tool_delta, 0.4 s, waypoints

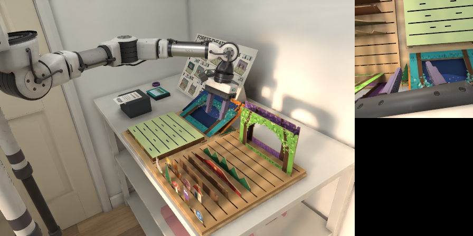R 95 495 866, -25 96 -15, -62 -4 78, 58. Base. Camera 591, -5 50 86, 100 9 0

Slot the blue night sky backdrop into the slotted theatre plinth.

R494503521499501516500 B500500500
